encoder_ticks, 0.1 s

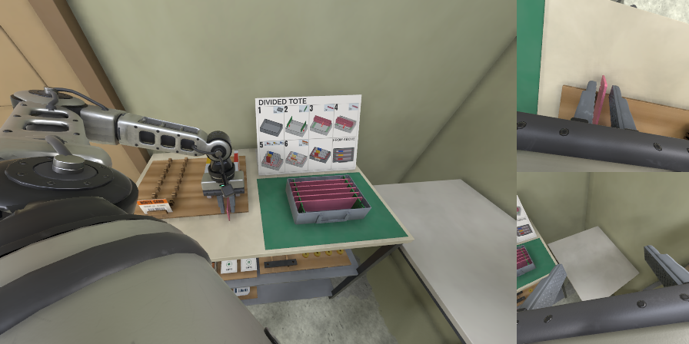R joints 19 110 36 116 -77 76 9, 376 -330 559, 87 4 -50, 27 -88 39, 110. L joints 54 88 -79 125 -95 72 -96, 272 334 57, -12 -13 -98, -73 68 1, 20. Torso joints 445. Base. Head 42 43. Camera 102 55 501, 55 49 -68, 67 -75 0
2266,3305,2456,3373,1171,2908,2151,110,2667,3046,1151,3471,966,2869,953,20,445,0,0,2048,2523,2536

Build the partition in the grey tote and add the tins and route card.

2266,3306,2456,3373,1171,2908,2151,110,2670,3042,1155,3449,975,2874,934,20,445,0,0,2048,2522,2536
